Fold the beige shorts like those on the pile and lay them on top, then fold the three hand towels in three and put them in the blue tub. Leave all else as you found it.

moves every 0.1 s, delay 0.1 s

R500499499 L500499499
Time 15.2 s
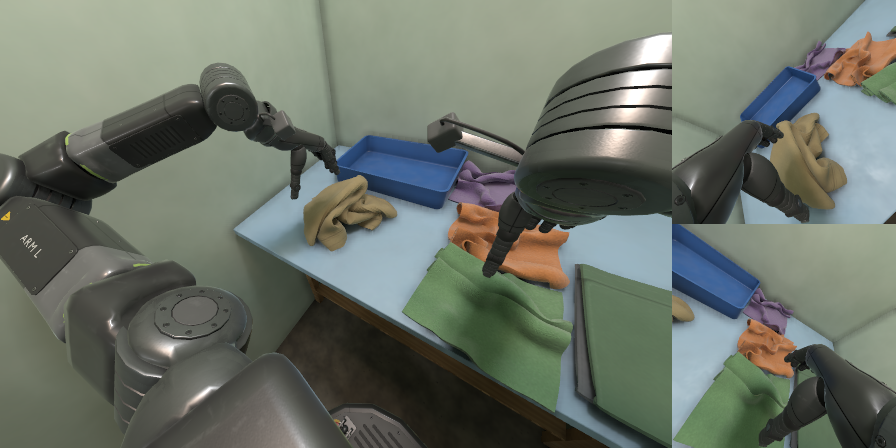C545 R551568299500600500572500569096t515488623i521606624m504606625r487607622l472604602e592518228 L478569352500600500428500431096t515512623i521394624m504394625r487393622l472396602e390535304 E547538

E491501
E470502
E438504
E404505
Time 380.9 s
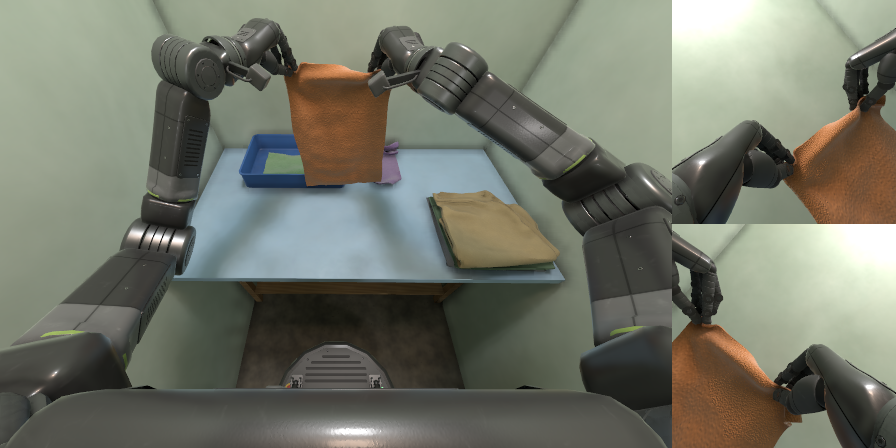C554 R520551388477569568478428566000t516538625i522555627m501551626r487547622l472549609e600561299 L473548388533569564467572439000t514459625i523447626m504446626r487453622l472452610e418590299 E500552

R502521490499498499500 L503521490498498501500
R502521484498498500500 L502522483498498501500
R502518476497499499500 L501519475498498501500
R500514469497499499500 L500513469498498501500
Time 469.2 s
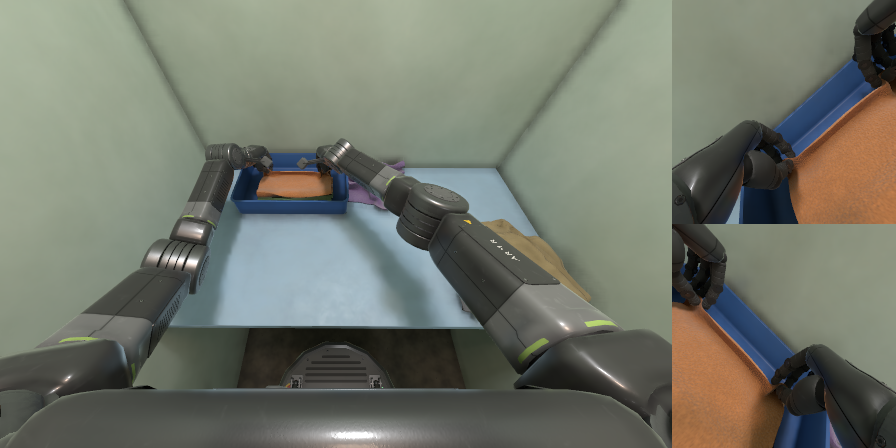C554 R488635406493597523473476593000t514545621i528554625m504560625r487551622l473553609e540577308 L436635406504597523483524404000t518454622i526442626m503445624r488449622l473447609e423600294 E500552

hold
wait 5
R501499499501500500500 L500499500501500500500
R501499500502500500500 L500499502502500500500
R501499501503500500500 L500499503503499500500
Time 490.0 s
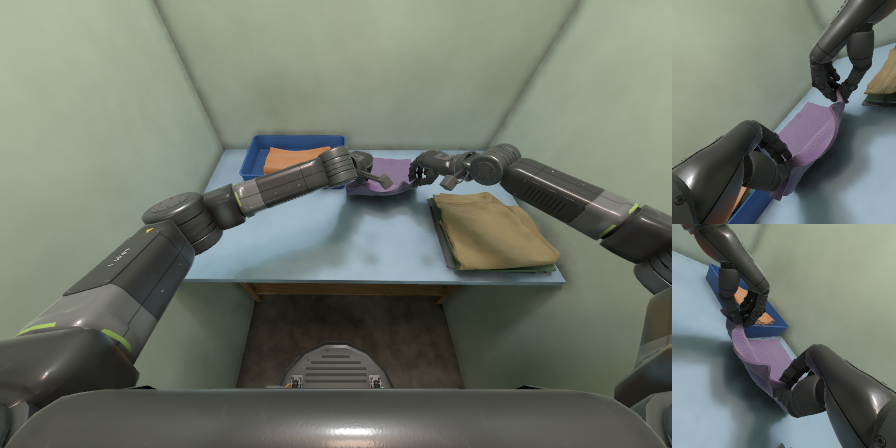C554 R557616372485596522447473581001t514543622i516559625m503558625r487552622l472553609e620568277 L518616373512596525460527413000t517454622i521439626m504441625r488448622l473445609e430582306 E500552

R494469499507504503500 L489469498507499497500
R494465499507505504500 L487466498508498496500
R493465499507505504500 L487465499508498496500
R493466500507504504500 L487465499507498497500e487491500
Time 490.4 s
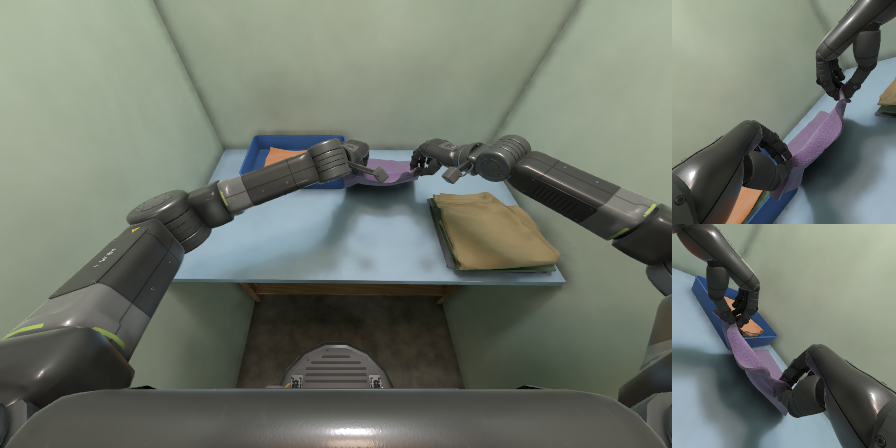C554 R556605373482593531453464581001t514543622i516559626m503558625r487552622l472553609e622567275 L514605373514593533463536415000t517454622i521439626m504441625r488448622l473445609e425580306 E500552

R492466501508503504500 L487465500507498497500e487488501
R492465501508503504500 L486466500507498497500
R492466501507503503500i503479492 L486467500508498497500
R492465501507503503500 L486466500508498497500
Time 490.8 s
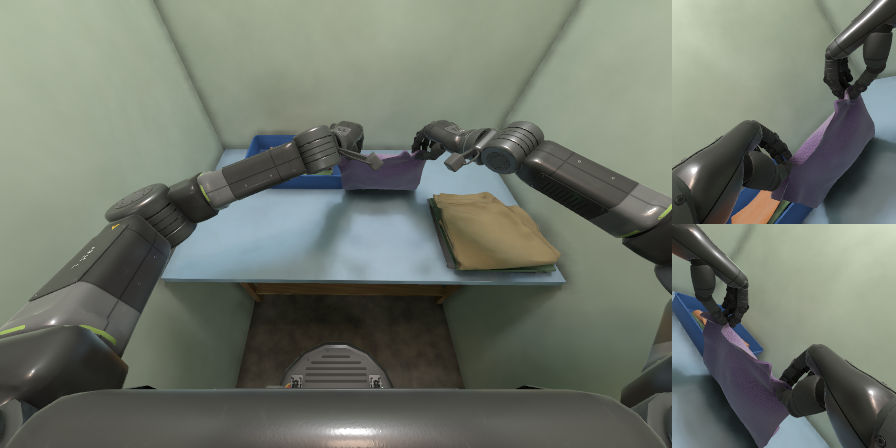C554 R553592374478589541459454579001t513543622i516559626m503559625r487552622l472553609e623566274 L510592374518589542467546418000t517454621i521438626m504441625r488448622l473445609e420576306 E500552

R491466501508503503500 L486466501508498497500i499521492
R491466501508503504500r500499500 L485466502508498497500
R490467501508502504500e498497505 L485466502508497497500e489489499
R490467502507502503500 L484467503508497497500t503476487
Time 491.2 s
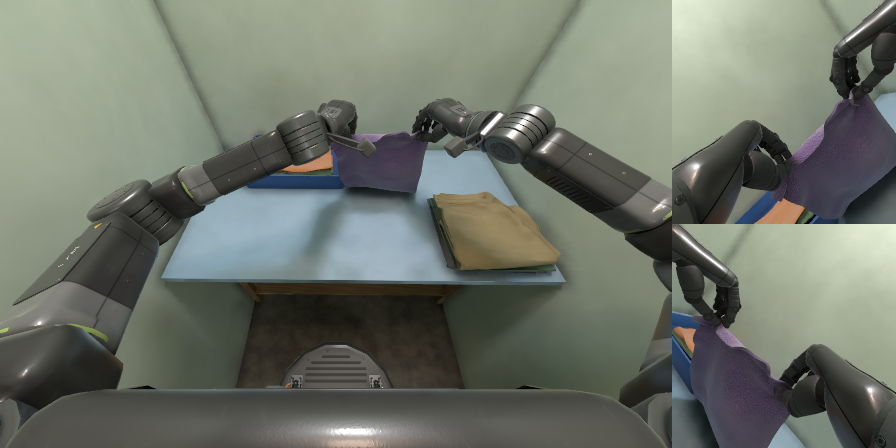C554 R549579375476583551465444575001t513543622i516559626m503559625r487552622l472553609e622566275 L505579375520583552471556423000t516454621i520438626m504441626r488448622l473445609e416574305 E500552

R490468503507502502500 L483467504507497498500l500501500
R489468504507503502500 L482468505507497498500m500511495
R488468506507503503500 L481468506507497498500
R488472506506503502500 L482473506506498498500
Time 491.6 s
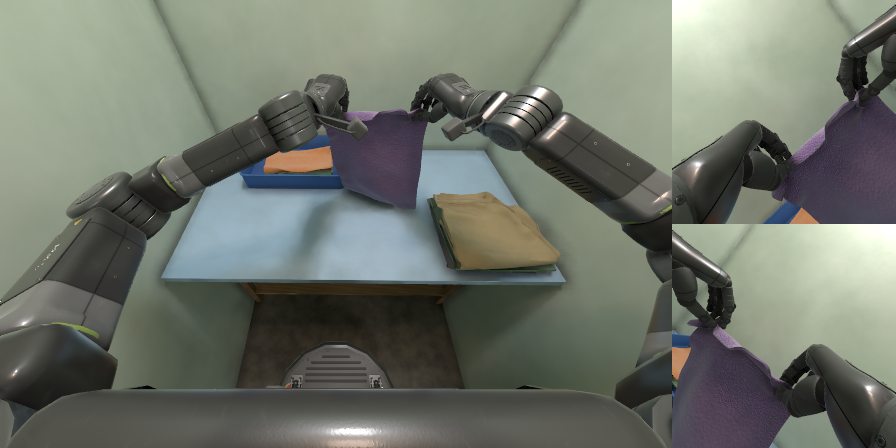C554 R545566376474576559469436570001t513543622i516560626m503559625r487551622l472553609e620565279 L500566376521576561475565428000t517454621i520438626m504441626r488448622l473446609e412570305 E500552

R490475506505502502500 L483476506505498498500
R493481505504502501500i503478491 L485481505504498499500
R495486503 L488486504i500522491
R499492502 L492492502
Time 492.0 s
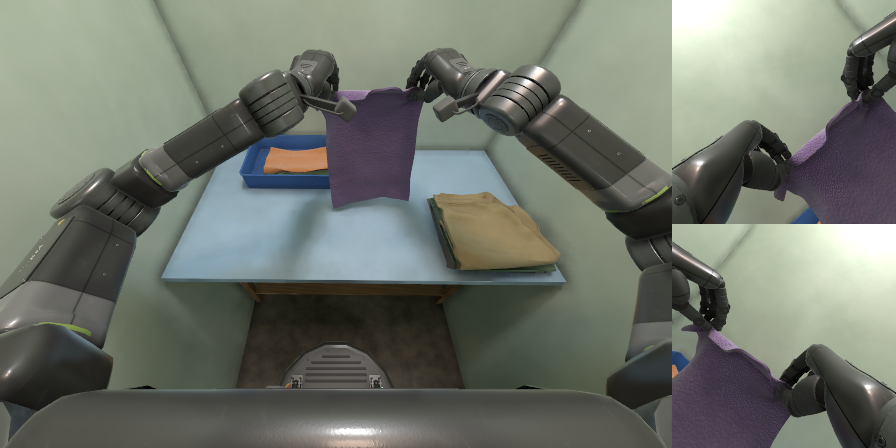C554 R540556379472571564473430566001t513544622i516560626m503559625r487551622l472553609e617565283 L495556379522571567478570432000t516453621i520438626m504441626r488448622l473446609e409568304 E500552

R501496501 L495496501501499500500
R502499500
L497500499500499500500
Rm501490495
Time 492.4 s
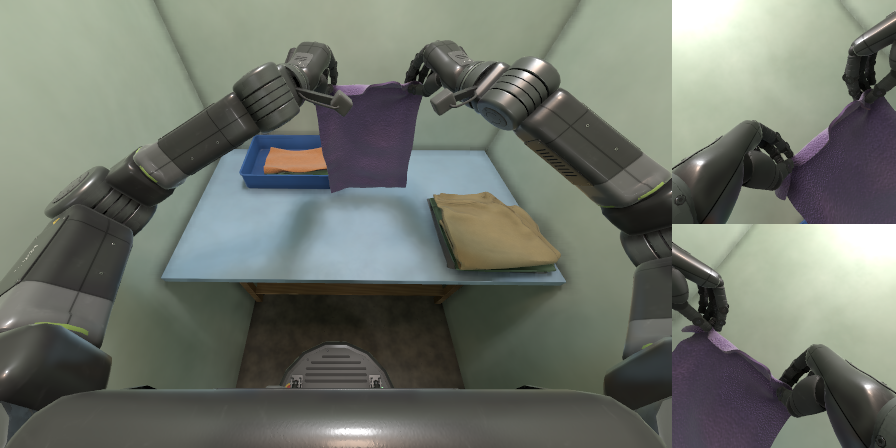C554 R539554379473571565473429566001t513544622i516560626m503559626r487551622l472553609e616564285 L494554380521570568479571433000t519453621i524438626m504442626r488448622l473446609e409567304 E500552

hold
hold
hold
hold
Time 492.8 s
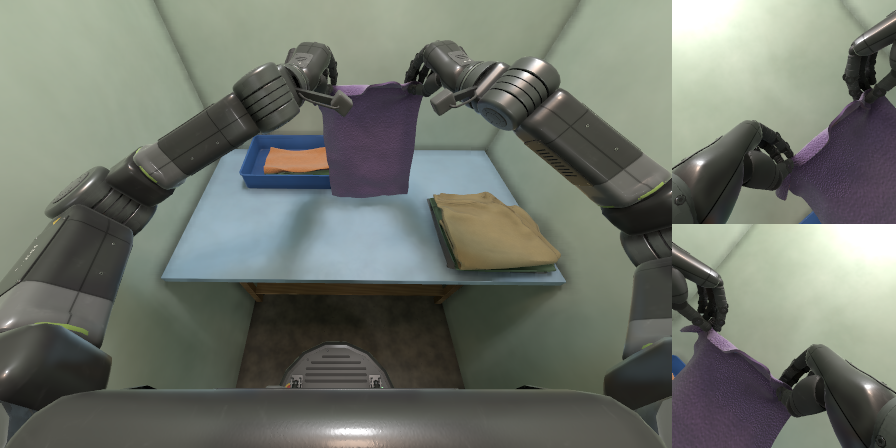C554 R539554379473571565473429565001t514544622i516560626m503559626r487551622l472553609e616564285 L494554379521571568479571433000t519453621i524438626m504442626r488448622l473446609e409567304 E500552

hold
Rt505526487
hold
hold
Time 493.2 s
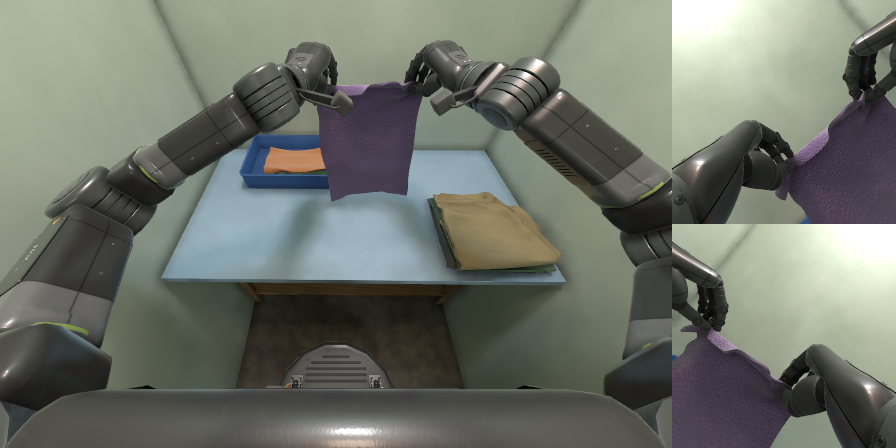C554 R539554379473571565473429565001t514544622i516560626m503559626r487551622l472553609e616564285 L494554379521571568479571433000t519453621i524438626m504442626r488448622l473446609e409567304 E500552

hold
hold
hold
hold
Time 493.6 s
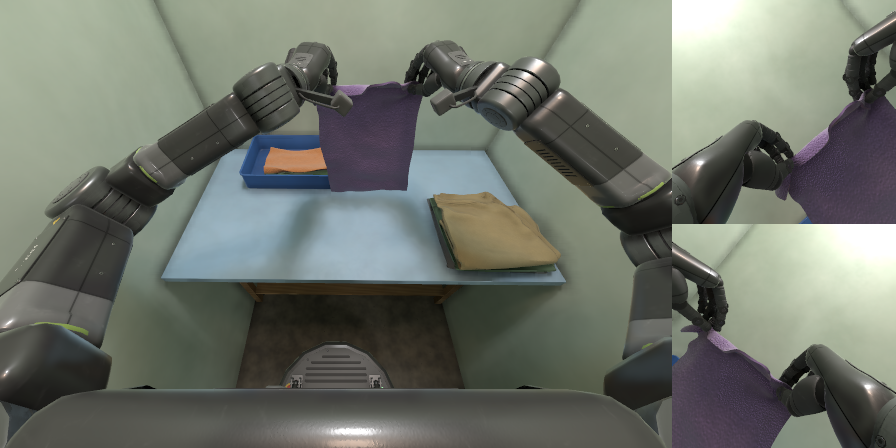C554 R539554379473571565473429566001t514544622i516560626m503559626r487551622l472553609e616564285 L494554379521571568479571433000t519453621i524438626m504442626r488448622l473446609e409567304 E500552

hold
hold
hold
hold
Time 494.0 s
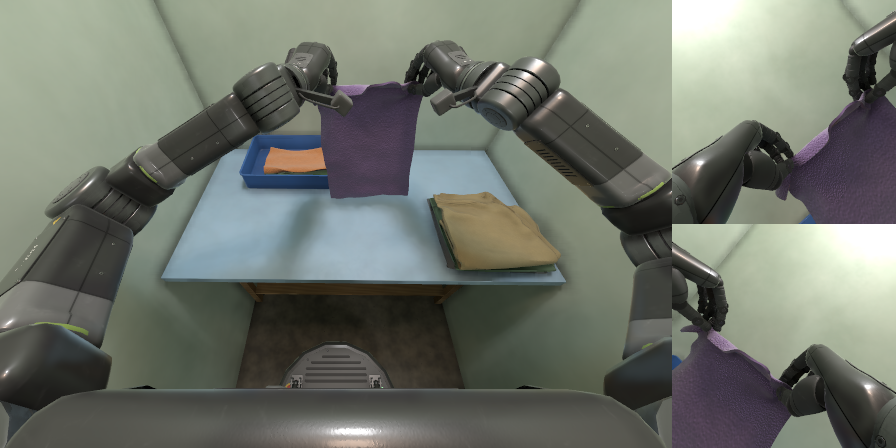C554 R539554379473571565473429566001t514544622i516560626m503559626r487551622l472553609e616564285 L494554379521571568479571433000t519453621i524438626m504442626r488448622l473446609e409567304 E500552

hold
L498500500
Le506515499
Le515529499
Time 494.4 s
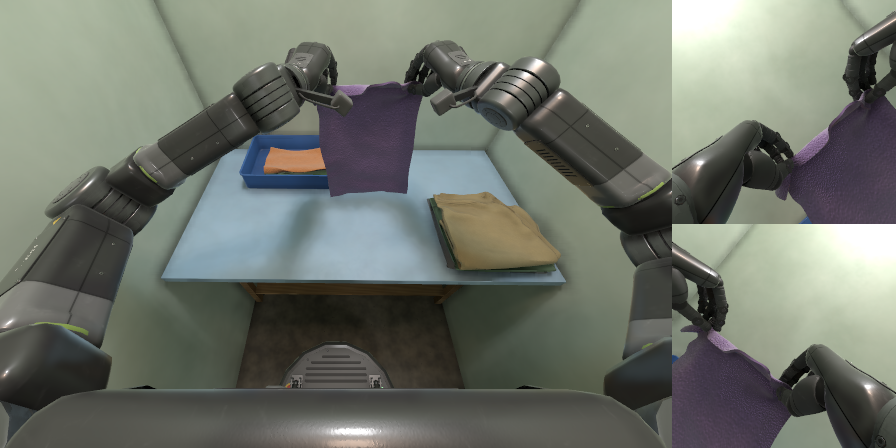C554 R539554379473571565473429566001t514544622i516560626m503559626r487551622l472553609e616564285 L494554379521571568479571433000t519453621i524438626m504442626r488448622l473446609e409567304 E500552

Le522538497
Le526539496
Le529538495
Le533537494
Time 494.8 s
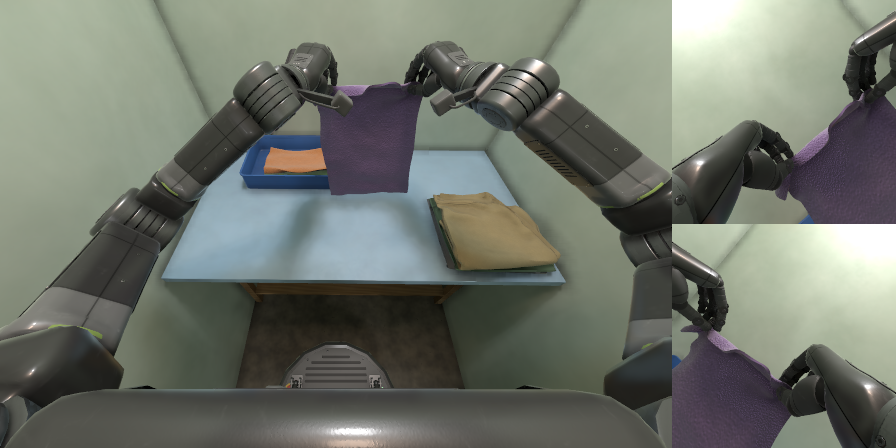C554 R539554380473571565473429565001t514544622i516560626m503559626r487551622l472553609e616564284 L494555380521571568479571433000t519453621i524438626m504442626r488448622l473446609e416580303 E500552

Le536534492
Le539531491
Le540527490
Le529519492
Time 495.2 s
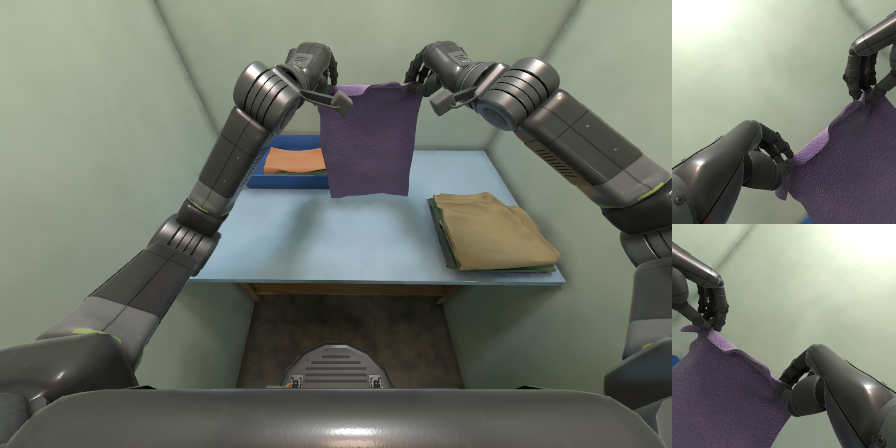C554 R539554380473571565473429565001t514544622i516560626m503559626r487551622l472553609e616564285 L494554380521571567479571433000t519453621i524438626m504442626r488448622l473446609e430593301 E500552

hold
hold
hold
hold
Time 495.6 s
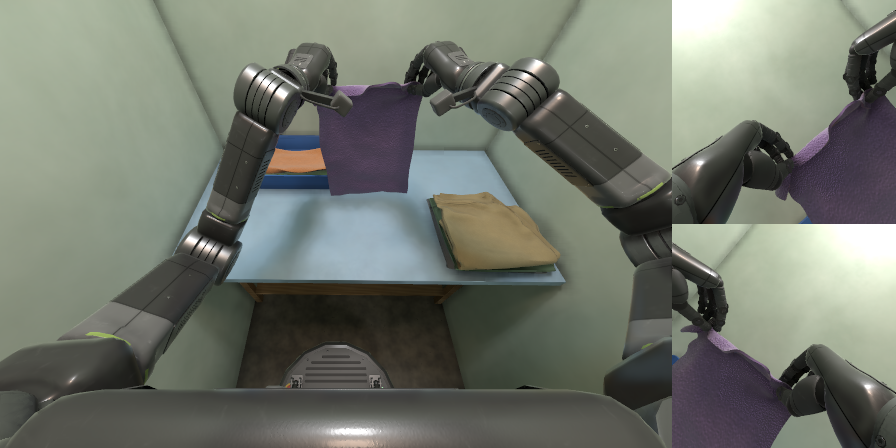C554 R539554380473571565473429565001t514544622i516560626m503559626r487551622l472553609e615564285 L494555380521571568479571432000t519453621i524438626m504442626r488448622l473446609e437597299 E500552

hold
L498499499
R501500500 L497499499
R497499501 L494497500e494497501
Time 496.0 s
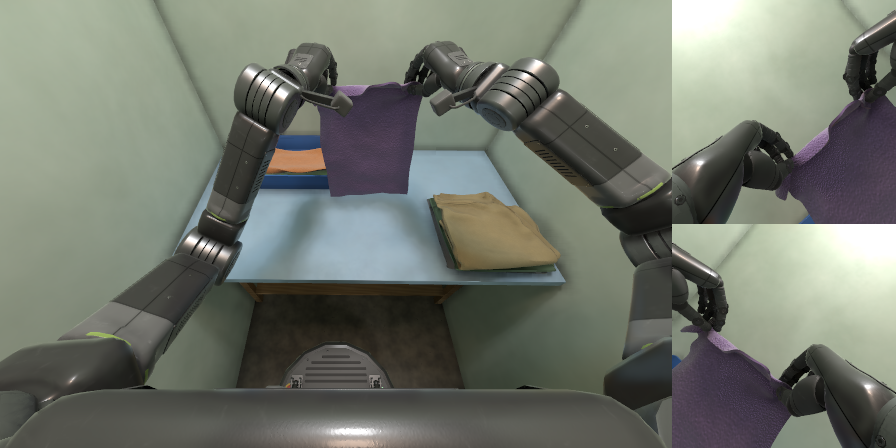C554 R539554380473571565473429565001t514544622i516560626m503559626r487551622l472553609e616564285 L494555380521571568479571433000t519453621i524438626m504442626r488448622l473446609e437597299 E500552

R492499502501501499500 L489495502e486493503
R486498504 L484492504e478488505
R481499505500502499500 L480491504500501500500e473486505
R479498505 L478490505e476488503
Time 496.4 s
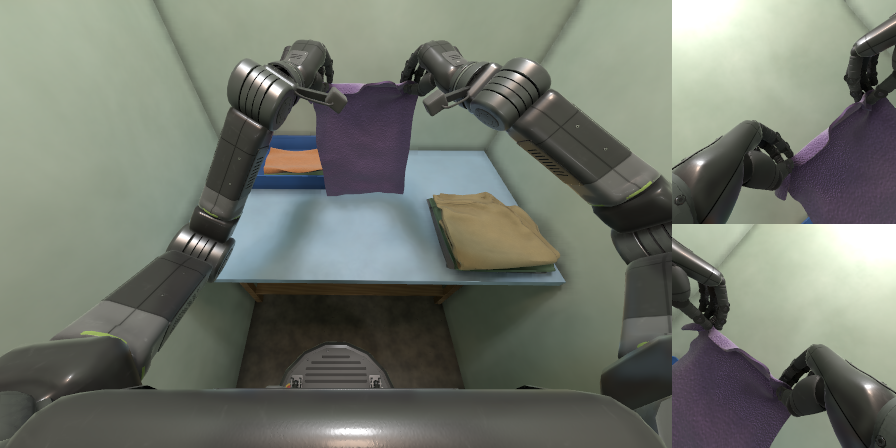C554 R536554381473570566473429565001t514544622i516560626m503559626r487551622l472553609e613565287 L491553381521571568479571432000t519453621i524438626m504442626r488448622l473446609e432595300 E500552

R478498505 L478491505e482492501
R479498505 L479492504e486494500
R479499505 L479494504
R479500505 L478496504
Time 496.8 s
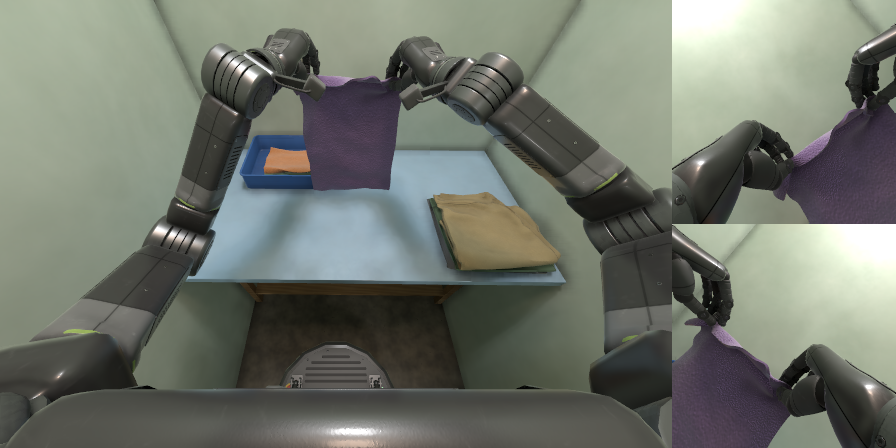C554 R528553383474571566474429566001t513544622i516560626m503559626r487551622l472553609e607566293 L483550382521571567478571433000t519453621i524439626m504442626r488448622l473446609e425591301 E500552

R479500505 L478497505
R478500504 L477497505
R478500504 L477498504
R478501504e482499512 L477498504
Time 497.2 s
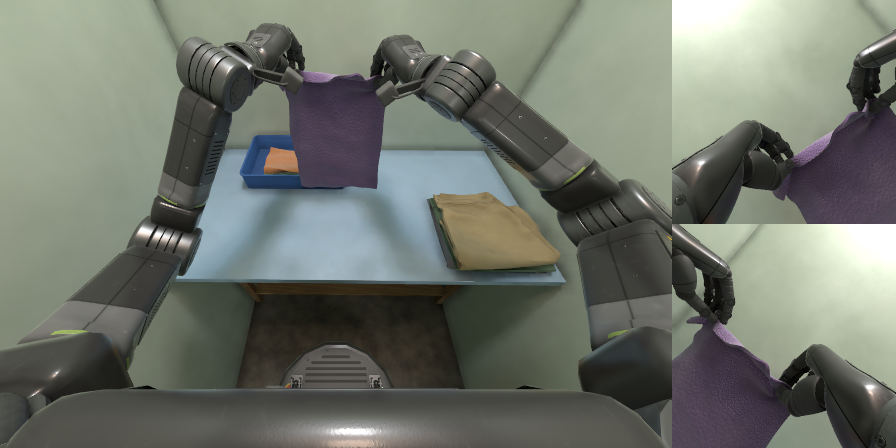C554 R520553385474571566474429566001t513544622i516560626m503559626r487551622l472553609e601566298 L475549385521571567479571433000t519453621i524439626m504442626r488448622l473446609e420590300 E500552

R479501505e483498511 L478498504
R481501504 L479499504
R484501503 L482499503
R488501502 L486499502
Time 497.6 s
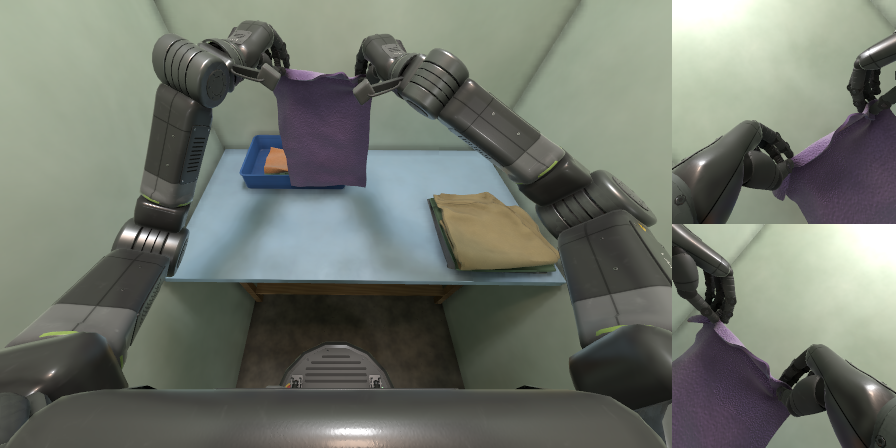C554 R511554387474571566474429566001t513544622i516560626m503559626r487551622l472553609e594566302 L467549386521571567478571433000t519453621i524439626m504442626r488448622l473446609e415589298 E500552

R492500501 L490499501
hold
R500500500 L498499499
hold
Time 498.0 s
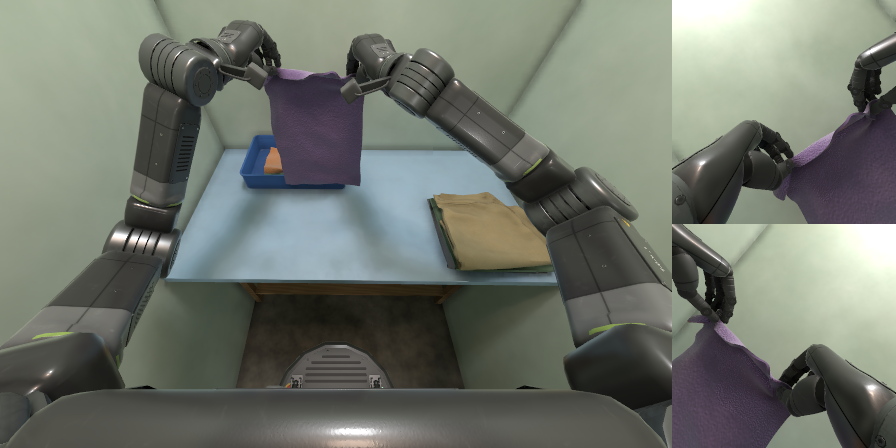C554 R507554388474571566474429565001t513544622i516560626m503559626r487551622l472553609e591566304 L463549387521571567478571433000t519453621i524439626m504442626r488448622l473446609e413589297 E500552

hold
R501501499 L499499499
hold
hold
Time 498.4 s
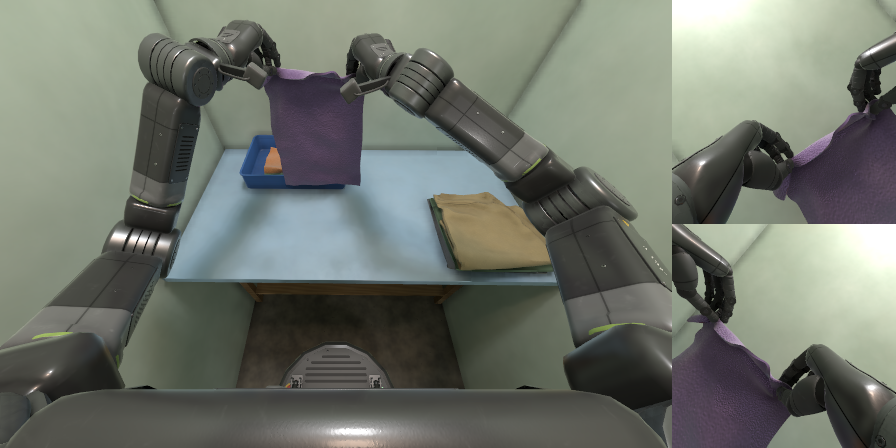C554 R507554388474570566474429565001t513544622i516560626m503559626r487551622l472553609e591566304 L463549387521571567478571433000t519453621i524439626m504442626r488448622l473446609e412589297 E500552

hold
hold
hold
hold
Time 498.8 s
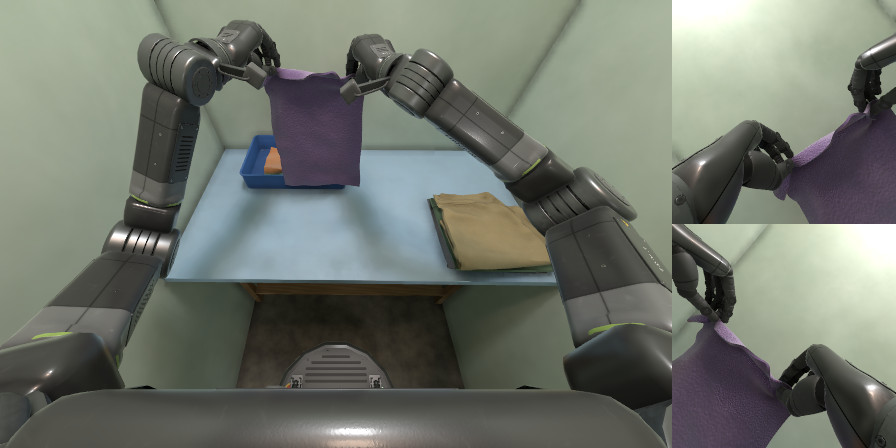C554 R507554388474570566474429565001t513544622i516560626m503559626r487551622l472553609e591567304 L463549387521571567478571433000t519453621i524439626m504442626r488448622l473446609e412589297 E500552

hold
hold
hold
L500499499e507505501
Le518510502
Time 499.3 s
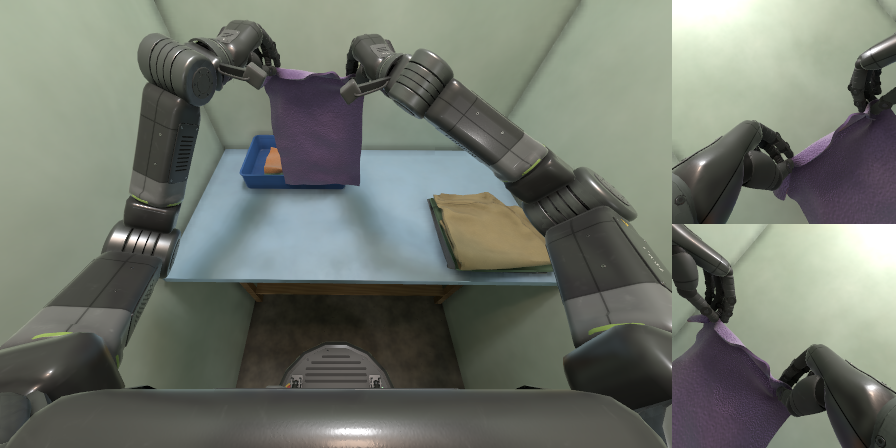C554 R507554388474570566474429565001t513544622i516560626m503559626r487551622l472553609e591567304 L463549387521571567478571433000t519453621i524439626m504442626r488448622l473446609e412589297 E500552

Le526514502
Le526512501
hold
hold
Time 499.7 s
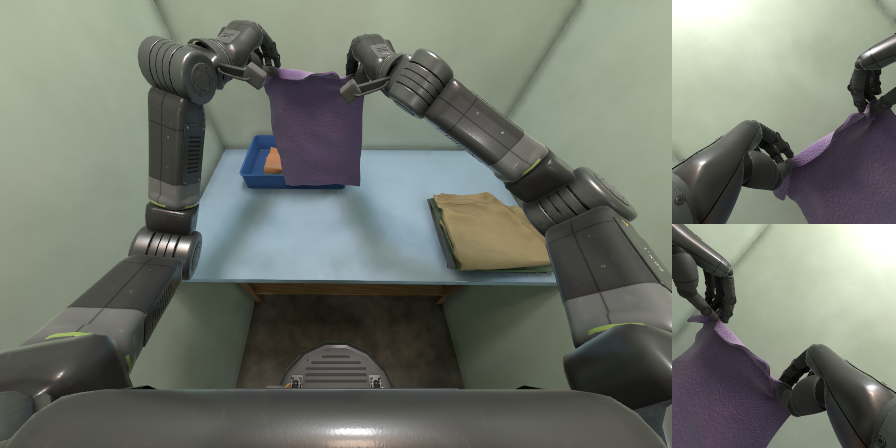C554 R507554388474570566474429565001t513544622i516560626m503559626r487551622l472553609e591567304 L463549387522571567479571433000t519453621i524439626m504442626r488448622l473446609e420593298 E500552

hold
hold
hold
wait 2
R505507499500499500500 L504504498
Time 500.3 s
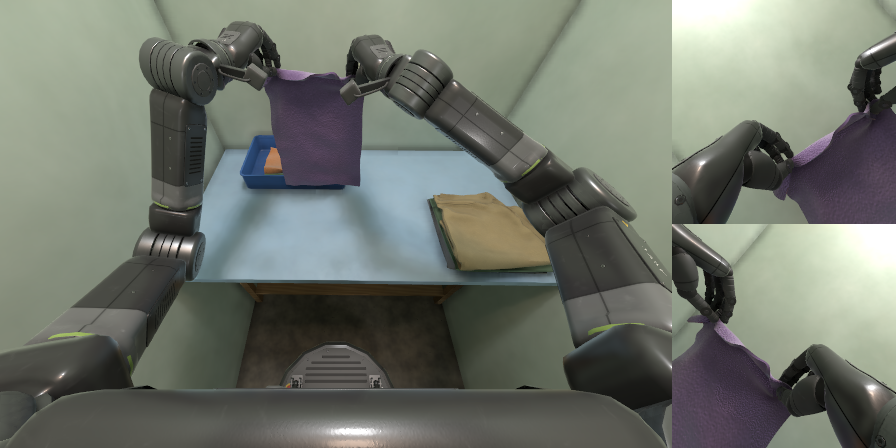C554 R507554388474570566474429565001t513544622i516560626m503559626r487551622l472553609e591567304 L463549387521571567478571433000t519453621i524439626m504442626r488448622l473446609e422594298 E500552

R509514499499497500500 L509511498500501500500
R512520497498496499500 L513518497499501500500
R512521494498496499500 L512520495
R508519487498497499500 L508519486498499501500
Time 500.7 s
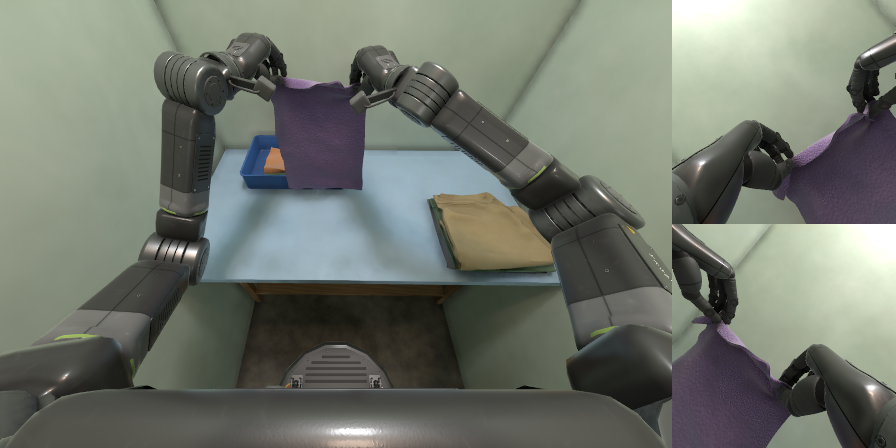C554 R510559387472571564471430565001t513544622i516560626m503559626r487551622l472553609e594569302 L466554387522571567478570432000t519453621i524439626m504442626r488448622l473446609e423596297 E500552

R503514480498499499500 L503515477498498501500
R500508474497500498500 L500510470497498501500
R499505472497500498500 L499508468497498501500
R500506474496500498500e509498495 L500508470496498501500
